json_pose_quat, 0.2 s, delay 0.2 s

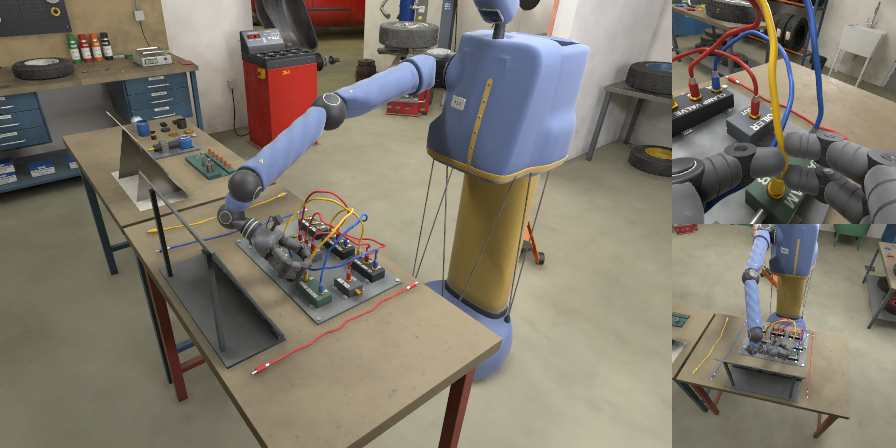R 948 144 82, -45 79 -42, 84 53 11, 0, tips 0 -10 158, 15 8 160, -15 10 160. Base. Camera 1512 997 830, -52 -68 -51, -80 60 1
{"arm": {"position": [0.948, 0.144, 0.082], "rotation": [0.448, -0.380, -0.753, -0.297], "gripper": 0.000, "thumb": [0.000, -0.010, 0.158], "index": [0.015, 0.008, 0.160], "middle": [-0.015, 0.010, 0.160]}, "base": [0.000, 0.000, 0.000]}

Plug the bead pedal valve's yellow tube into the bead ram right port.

{"arm": {"position": [0.950, 0.137, 0.083], "rotation": [0.457, -0.379, -0.747, -0.299], "gripper": 0.018, "thumb": [0.000, -0.022, 0.158], "index": [0.015, 0.021, 0.160], "middle": [-0.015, 0.019, 0.160]}}
